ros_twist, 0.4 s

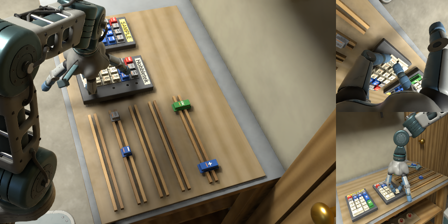R 341 327 65, -5 20 -98, -23 95 21, 14, tips 0 -18 157, 107 0 150, 0 16 157, -107 0 151. Camera 406 -336 865, 14 56 -82, 99 -10 10

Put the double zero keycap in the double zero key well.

twist: {linear: {x: -0.001, y: 0.001, z: -0.013}, angular: {x: 0.00, y: 0.00, z: 0.00}}
gripper: {position: 0.000}
thumb: {thumb_x: 0.000, thumb_y: 0.000, thumb_z: 0.000}
index: {index_x: 0.000, index_y: 0.000, index_z: 0.000}
middle: {middle_x: 0.000, middle_y: 0.000, middle_z: 0.000}
ring: {ring_x: 0.000, ring_y: 0.000, ring_z: 0.000}
